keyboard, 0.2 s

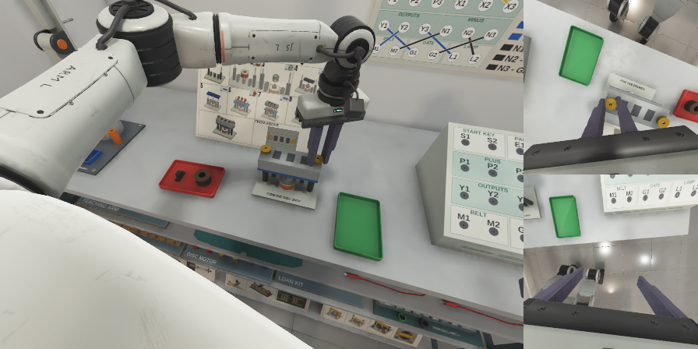R 370 278 35, 0 100 0, 87 0 -49, 128. L 137 392 389, 0 100 0, -98 0 -22, 25. Base. Head 29 49. Camera 532, 0 76 65, 100 0 0

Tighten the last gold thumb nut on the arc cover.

L> e25 x25
